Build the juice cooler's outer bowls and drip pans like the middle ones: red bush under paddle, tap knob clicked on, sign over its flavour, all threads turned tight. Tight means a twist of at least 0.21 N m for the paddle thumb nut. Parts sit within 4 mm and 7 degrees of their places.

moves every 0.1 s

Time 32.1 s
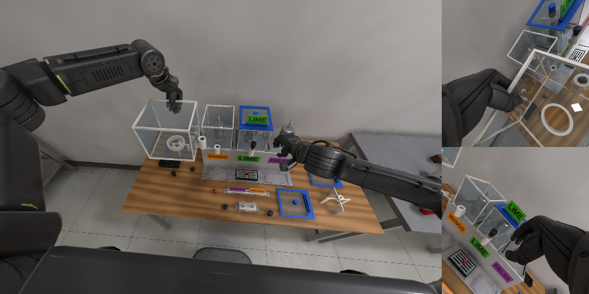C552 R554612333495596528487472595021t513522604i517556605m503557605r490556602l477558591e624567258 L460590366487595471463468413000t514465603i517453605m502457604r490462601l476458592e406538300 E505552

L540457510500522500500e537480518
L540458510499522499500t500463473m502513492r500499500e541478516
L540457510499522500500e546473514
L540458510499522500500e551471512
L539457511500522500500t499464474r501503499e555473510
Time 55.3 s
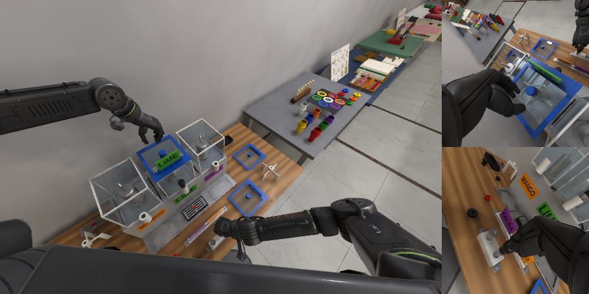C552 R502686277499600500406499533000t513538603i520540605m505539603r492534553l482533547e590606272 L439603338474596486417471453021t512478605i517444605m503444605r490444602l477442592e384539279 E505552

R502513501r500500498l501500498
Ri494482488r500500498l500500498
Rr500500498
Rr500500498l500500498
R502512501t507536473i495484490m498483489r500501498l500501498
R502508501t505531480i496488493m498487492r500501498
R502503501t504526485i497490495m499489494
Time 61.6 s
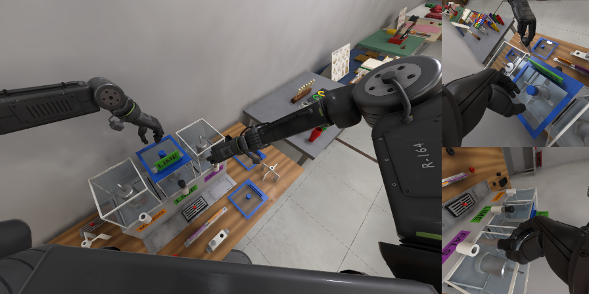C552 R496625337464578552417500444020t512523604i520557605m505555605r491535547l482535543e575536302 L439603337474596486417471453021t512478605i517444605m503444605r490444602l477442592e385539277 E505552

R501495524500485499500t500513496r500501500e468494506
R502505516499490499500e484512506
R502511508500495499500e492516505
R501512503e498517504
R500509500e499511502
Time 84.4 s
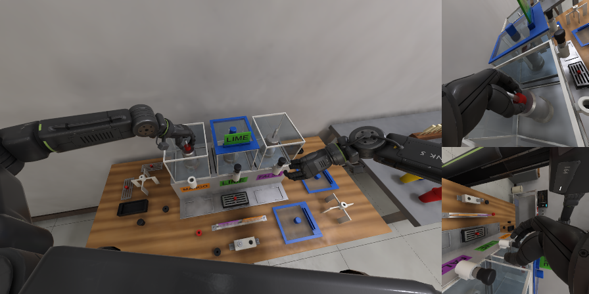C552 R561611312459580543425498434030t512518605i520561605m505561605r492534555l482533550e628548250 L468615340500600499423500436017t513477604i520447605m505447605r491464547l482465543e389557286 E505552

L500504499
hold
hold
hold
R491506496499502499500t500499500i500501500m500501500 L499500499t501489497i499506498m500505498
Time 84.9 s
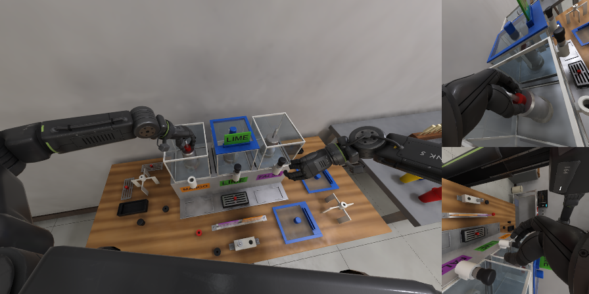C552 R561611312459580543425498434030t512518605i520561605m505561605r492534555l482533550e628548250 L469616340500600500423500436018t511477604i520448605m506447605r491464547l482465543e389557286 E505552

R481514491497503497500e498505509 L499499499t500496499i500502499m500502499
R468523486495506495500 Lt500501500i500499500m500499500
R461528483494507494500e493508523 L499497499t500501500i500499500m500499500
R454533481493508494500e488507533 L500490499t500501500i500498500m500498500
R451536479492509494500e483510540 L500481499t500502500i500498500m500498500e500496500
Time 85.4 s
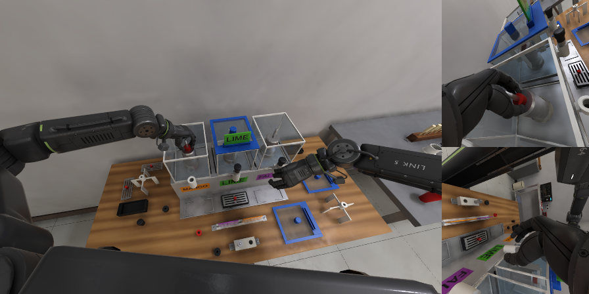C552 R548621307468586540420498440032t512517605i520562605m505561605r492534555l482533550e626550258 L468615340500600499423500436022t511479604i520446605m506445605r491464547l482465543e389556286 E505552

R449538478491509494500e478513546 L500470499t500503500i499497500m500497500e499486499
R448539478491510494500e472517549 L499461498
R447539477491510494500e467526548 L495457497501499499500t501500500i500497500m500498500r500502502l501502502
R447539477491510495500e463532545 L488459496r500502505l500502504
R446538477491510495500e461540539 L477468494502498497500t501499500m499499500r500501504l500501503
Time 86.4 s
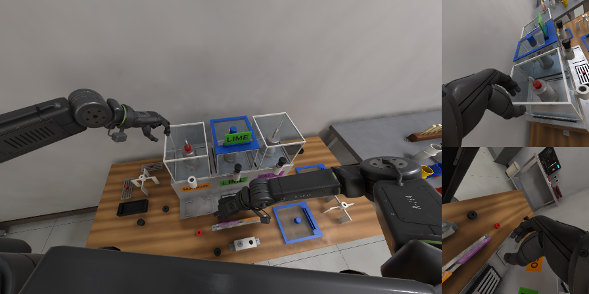C552 R504656288492598519406499465032t512517605i520562605m505561605r492534555l482533550e597583286 L448596335508599507428511431027t512481604i520441605m505441605r492466553l482467549e376551262 E505552

R450540480490510496500e456572475 L453539488504496496500
R451540480490510497500e454568468 L460548490504496497500r500500502
R455539481491509497500e454556468 L466556491503496498500
R460538483492508498500 L471560491503497498500
R468535486494506498500 L473562492502497498500
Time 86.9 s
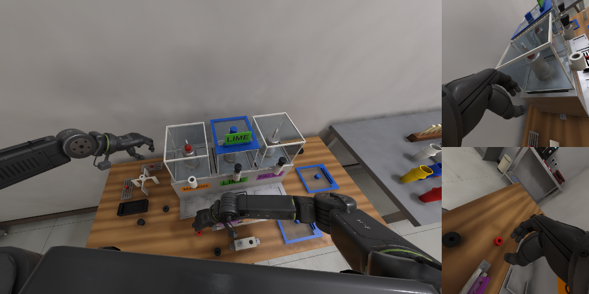C552 R484673280499600504402500479032t512517605i520562605m505561605r492534555l482533550e577609275 L430617332513598513433518428027t512481604i520441605m505441605r492466555l482467550e374553250 E505552

R477531489496505499500 L474561492503497498500
R487522493498503499500 L477553493
R495514496 L481544494502498499500
R499509499 L484537495502498499500
R501507499 L487531496
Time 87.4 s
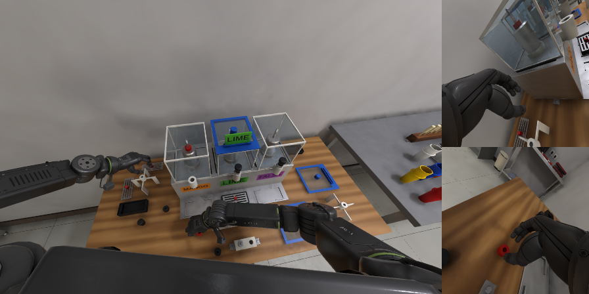C552 R477682277500600500401500483032t512517605i520562605m505561605r492534555l482533550e569614271 L421640329516597516436522426027t512481604i520441605m505441605r492466555l482467550e374557253 E505552

L490523497502498500500e502513503
L493516498e502514497
L494513497502499500500e501517492
L494512496501499499500e501516492
L493512496501498499500e501515492
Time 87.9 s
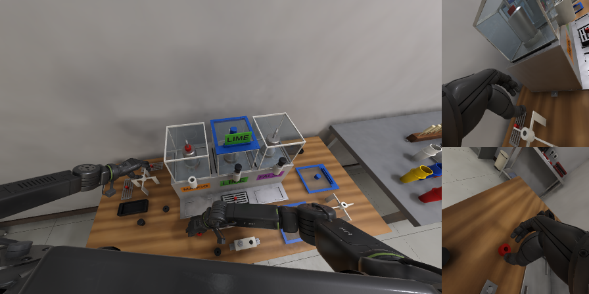C552 R477684277500600500401500483032t512517605i520562605m505561605r492534555l482533550e568615271 L417648328516597518438524426027t512481604i520441605m505441605r492466555l482467550e375563252 E505552

L493511497e501513492
L493511498501498500500
L491508497502497499500
L486503496503494498500
L481490494504491497500
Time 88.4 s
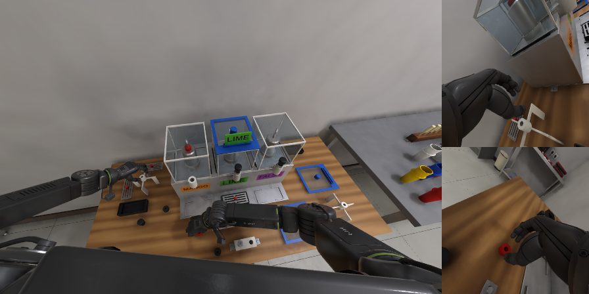C552 R477684277500600500401500483032t512517605i520562605m505561605r492534555l482533550e569615271 L413652328517596521441527423027t512481604i520441605m505441605r492466555l482467550e375568248 E505552

L480476494505488497500
L481464495505487498500
L484460496504488499500
L487461497504489499500e498486473
L490462498504490498500e501496469
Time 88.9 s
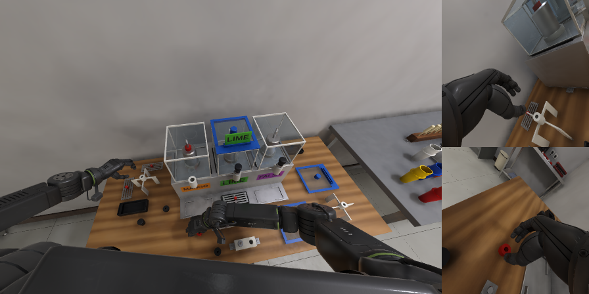C552 R477684277500600500401500483032t512517605i520562605m505561605r492534555l482533550e569615271 L405640327516594529456533416027t512481604i520441605m505441605r492466555l482467550e374563236 E505552

L489461498505490498500e505508463
L487456497505489498500e508513459
L486453497505487498500e510515460
L486455497505487499500e510513467
L489462498504489499500e509512475
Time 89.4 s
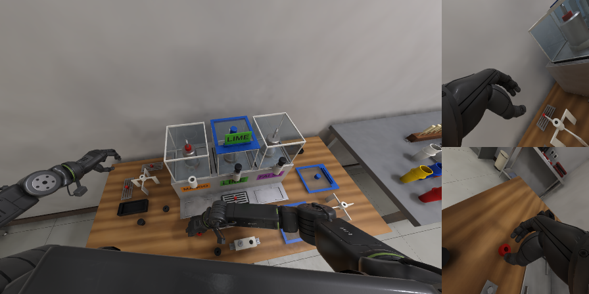C552 R477683277500600500401500483032t512517605i520562605m505561605r492534555l482533550e569615271 L398621326513592538472540413027t512481604i520441605m505441605r492466555l482467550e377567220 E505552

L493476499503493500500e506508486
Le503505494
hold
hold
hold
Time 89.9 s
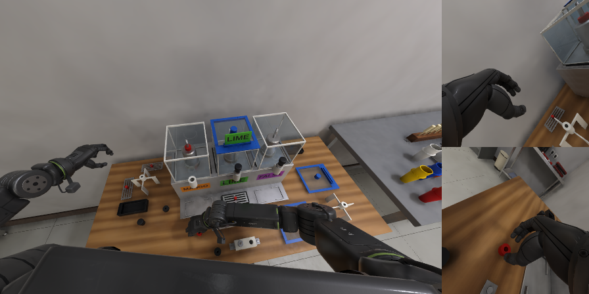C552 R477683277500600500401500483032t512517605i520562605m505561605r492534555l482533550e569615271 L396615326510591541477542412027t512481604i520441605m505441605r492466555l482467550e378569216 E505552

hold
hold
L503499499
L504499499
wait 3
R501503499
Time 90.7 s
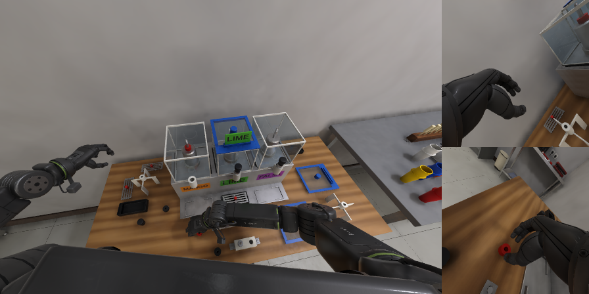C552 R477683277500600500401500483032t512517605i520562605m505561605r492534555l482533550e569615271 L397615326510591541477542412027t512481604i520441605m505441605r492466555l482467550e378569216 E505552

R501508499
R501514499e495500500
R501517499t500504500i500497500m500497500
R501514499t500506500i500494500m500495500
R501510499m500495500
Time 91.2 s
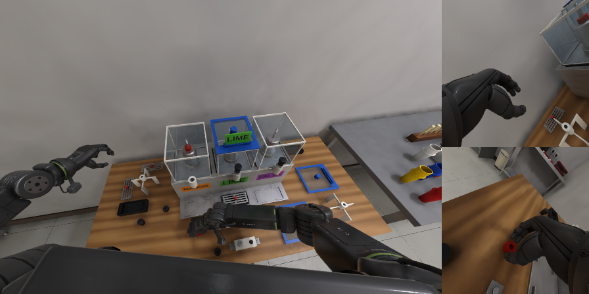C552 R477689277500600500401500483026t512520605i520559606m505559605r492534555l482533550e567615271 L397615326510591541477542412027t512481604i520441605m505441605r492466555l482467550e378569216 E505552

R501505499500500501500t500505500i500494500m500495500
Rt500505500i500494500m500495500
Rt500500499i500494500m500499500
Rt501506498i500498499m500498499l500500499
Rt501512497i499496498m500495498r500500498l501500498
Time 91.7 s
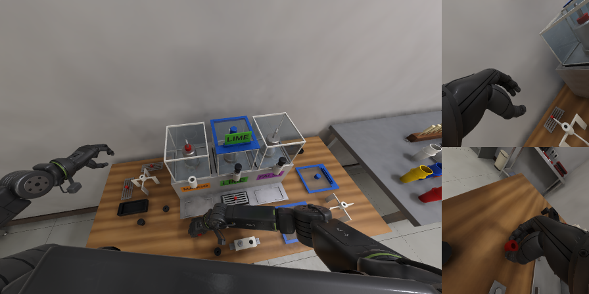C552 R477690277500600500401500483020t512522604i520553606m505555606r492534555l482533550e566616271 L397615326510591541477542412027t512481604i520441605m505441605r492466555l482467550e378569216 E505552

Rt502515496i499496498m500494498
Ri499494498r500500498l501500498
Ri499493498m500493497r500500498l501500498
Rr500500498
Rt501514496r500500498l500500498
Rr500500498l500500498
R500499499i498492498r500500498
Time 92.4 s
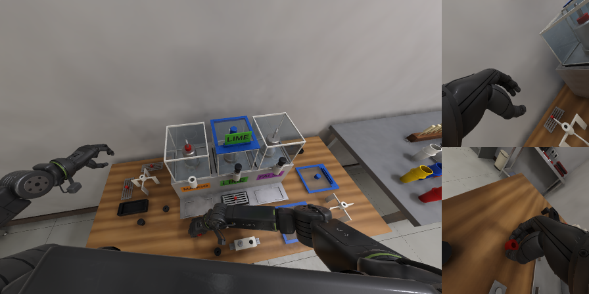C552 R477690277500600500401500483018t513524604i520554605m505554605r492534551l482533546e566616270 L397615326510591541477542412027t512481604i520441605m505441605r492466555l482467550e378569216 E505552

R500495499t501515496r500500498l500500498
R501490499r500500498
R506482500
R512476501
R520468502
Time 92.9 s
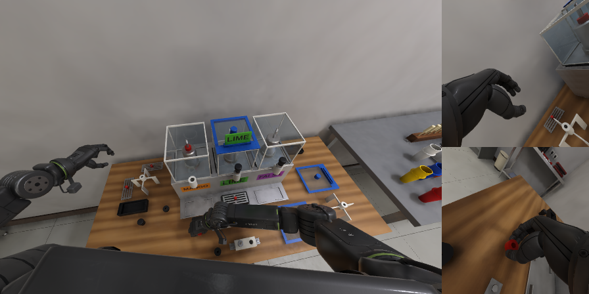C552 R479685277500600500401500483018t513524604i520554606m505554605r492534548l482533544e570615271 L397616326510591541477542412027t512481604i520441605m505441605r492466555l482467550e379569216 E505552

R528463503r500501499l500501499e534484508
R537459504
R544456505
R548455507
R550455508e549466501
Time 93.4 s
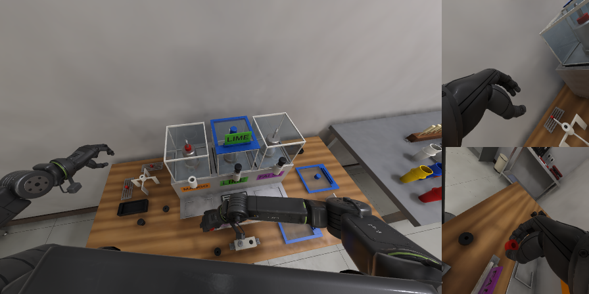C552 R494668279499600501401499483018t513524604i520554606m505554605r492535548l482534543e588606273 L397615326510591541477542412027t512481604i520441605m505441605r492466555l482467550e378569216 E505552

R551455510r499501499l500501500e548462500
R551455511e546460497
R550455513e544459494
R549455515
R548455517499502499500
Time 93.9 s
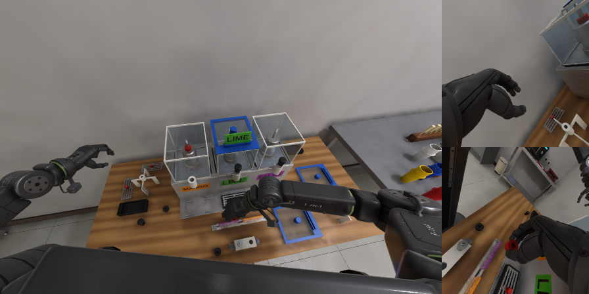C552 R515648285499600501401500483018t513524604i520554606m505554605r491536547l482535543e608589271 L397615326510591541477542412027t512481604i520441605m505441605r492466555l482467550e378569216 E505552

R546454520499504499500
R544453523499508500500
R541453526500511500500
R539453529500515500500
R536453532500518500500
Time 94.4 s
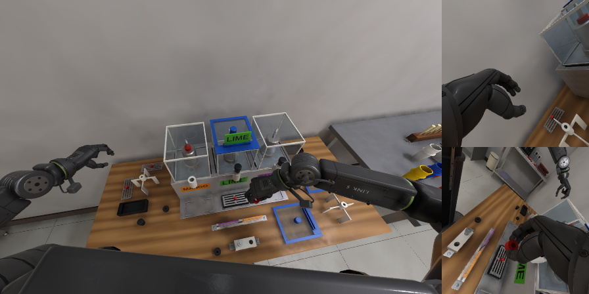C552 R534628295500600500400500495018t513524604i520554606m505554605r491536547l482535543e621573262 L397615326510591541477542412027t512481604i520441605m505441605r492466555l482467550e378569216 E505552

R533452536499521500500
R530452539500522500500
R526453541500522500500
R524454543500522500500e503480502
R521457545500521500500
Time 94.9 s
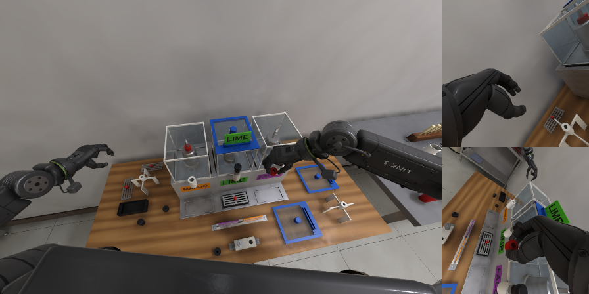C552 R546608312500600500404500527018t513524604i520554606m505554605r491536547l482535543e625563259 L397615326510591541477542412027t512481604i520441605m505441605r492466555l482467550e378569216 E505552

R519460547501521500500
R517467550501522500500
R514474550501521500500
R511485542500517500500
R507493531501513500500
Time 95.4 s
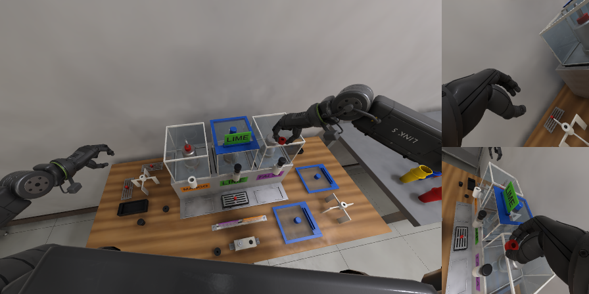C552 R553594333499600500417500555018t513524604i520554606m505554605r491536547l482535543e622559266 L397616326510591541477542412027t512481604i520441605m505441605r492466555l482467550e378569216 E505552

R505498522501510500500
R504499519501508499500
R501498519501506499500t500515496e489516514
R502498521501507499500e478548517
R505503528501511500500e465571520
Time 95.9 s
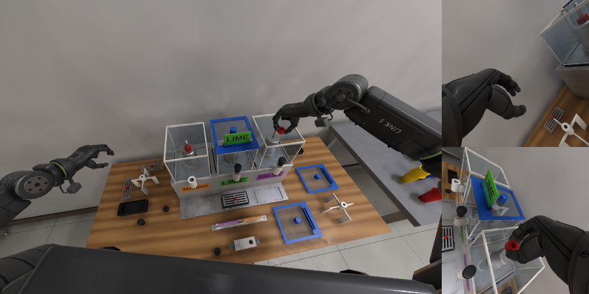C552 R554593343500600501424500565018t512524605i520554606m505555605r491536547l482535543e618565272 L397615326510591541477542412027t512481604i520441605m505441605r492466555l482467550e378569216 E505552

R509509533500514500500e460567519
R509515530500514500500e467545515
R506516522500510500500e478524510
R503515512e490512503
R502513505e497505500
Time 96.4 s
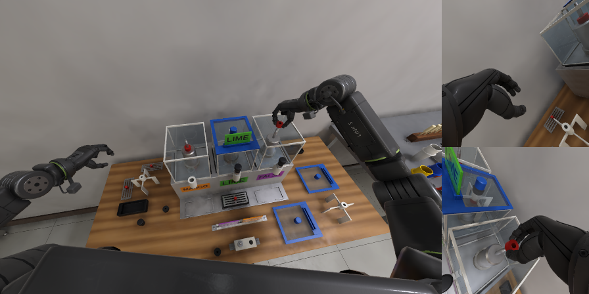C552 R557598355499600500435500576018t512524605i520554606m505555605r491536547l482535543e606584277 L397616326510591541477542412027t512481604i520441605m505441605r492466555l482467550e378569216 E505552

hold
R501504499
hold
hold
hold
R501499499500501500500
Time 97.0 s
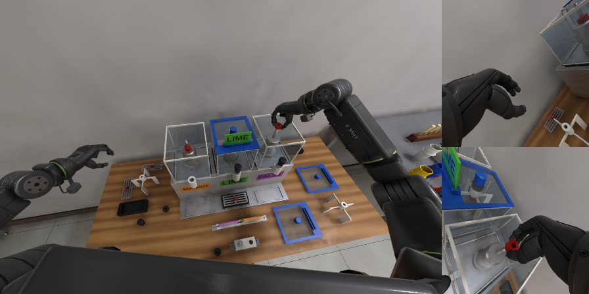C552 R557600355500600500436500576018t512524605i520554606m505555605r491536547l482535543e606584277 L397615326510591541477542412027t512481604i520441605m505441605r492466555l482467550e378569216 E505552

R500500499499501500500t502515495
R500500499498500501500
R499502499
R500503499
R500504499e502497499
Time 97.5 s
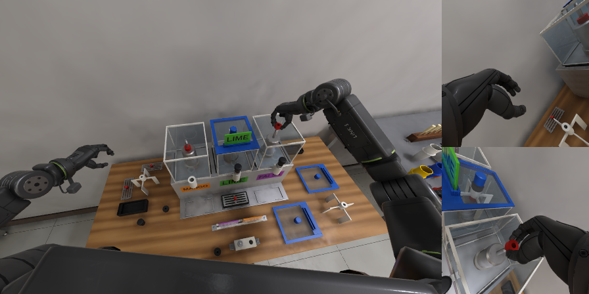C552 R557601355499600498436500577018t512524604i520554606m505555605r491536547l482535543e605584278 L397615326510591541477542412027t512481604i520441605m505441605r492466555l482467550e378569216 E505552

R501504498e504496498
R501504498
R501505498
hold
hold
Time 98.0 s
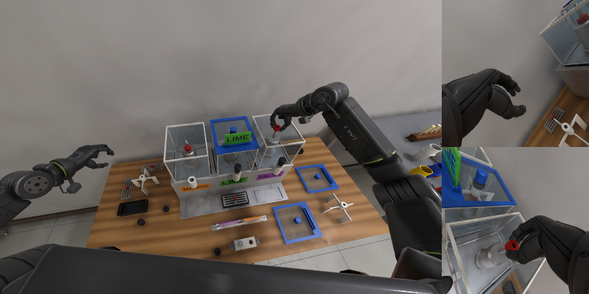C552 R557603355499600498436500577018t512524604i520554606m505555605r491536547l482535543e606584277 L397616326510591541477542412027t512481604i520441605m505441605r492466555l482467550e378569216 E505552

hold
hold
R501503499
R501507499e503497499
R501513499e504497498
R501515499e504499497
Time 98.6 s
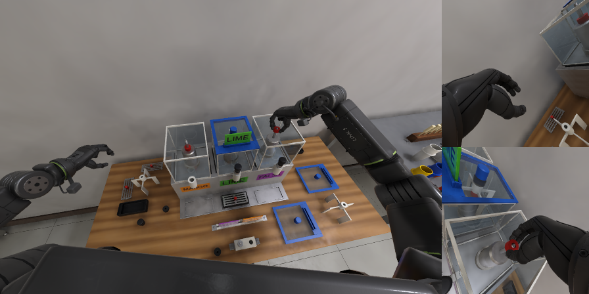C552 R557606355499600498436501577018t512524604i520554606m505555605r491536547l482535543e607583276 L397615326510591541477542412027t512481604i520441605m505441605r492466555l482467550e378569216 E505552

R500518499
R500519499
R501518499t503515496
R501516498
R500512498
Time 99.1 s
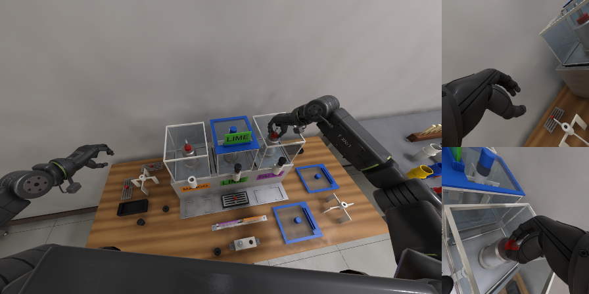C552 R557614355499600498436500577018t513524604i520554606m505555605r491536547l482535543e607585275 L397615326510591541477542412027t512481604i520441605m505441605r492466555l482467550e378569216 E505552

R500508499
R500504499
hold
hold
Rt501511497i500494498m500495499
R500499498t500504499i500498499m500498499
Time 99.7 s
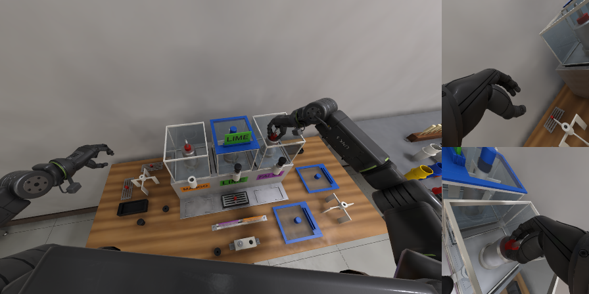C552 R557616355499600499436500577018t513524605i520554606m505555605r491536547l482535543e607586274 L397615326510591541477542412027t512481604i520441605m505441605r492466555l482467550e378569216 E505552

Rt500499500i500501500m500501500
R500497499t500499500i499502500m500501500
R501490499t501498500i499502500m500502500
R501481499t501498500i500502500m500502500
R501470499t501497500i500503500m500504500
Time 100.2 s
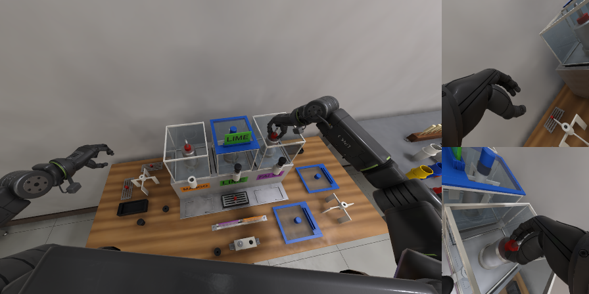C552 R557613355499600498436501577023t513521605i519557605m505557605r491536547l482535543e607585275 L397615326510591541477542412027t512481604i520441605m505441605r492466555l482467550e378569216 E505552

R501462499t500498500i500503500m500502500r500500501l500500501e498492508
R505458498501501501500i500502500r501497503l500499503e495496508
R511459497501502501500r500499505e495500505
R522467495503505502500r500499503l501499504e502501496
R534477493504507503500r500500502e512501485
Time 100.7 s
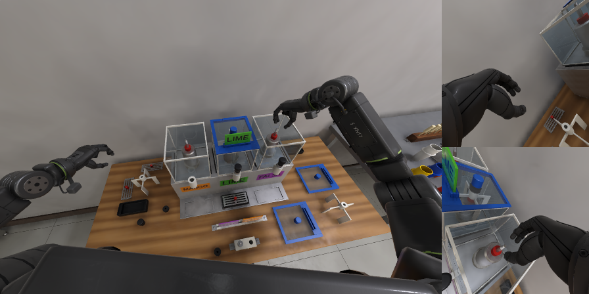C552 R560597355498600500438499578028t513519605i520559605m505559605r491534551l482534546e607583276 L397616326510591541477542412027t512481604i520441605m505441605r492466555l482467550e378569216 E505552

R547489489506510504500r500500502l500500502e523500470
R556501486507511505500e529500458
R561511482509513505500r500500502l500500501
R562518479510514505500r500500502
R558524475510515505500
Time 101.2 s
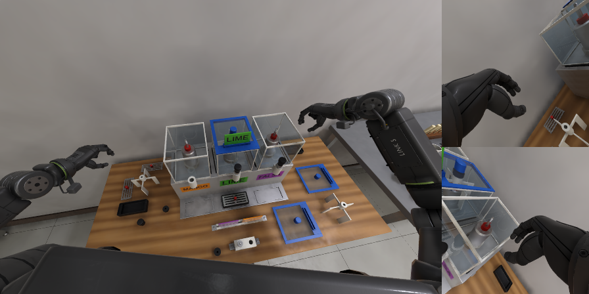C552 R583597350491599513453485587028t513519605i520559605m505559605r492534554l482534549e618584258 L397616326510591541477542412027t512481604i520441605m505441605r492466555l482467550e378569216 E505552

R554528471510515504500r500500502l500500501
R547531465511515504500r500500501e516495431
R541532460511514503500e503510431
R534533454511514503500l501499501e482537431
R529534449511515502500e460558432
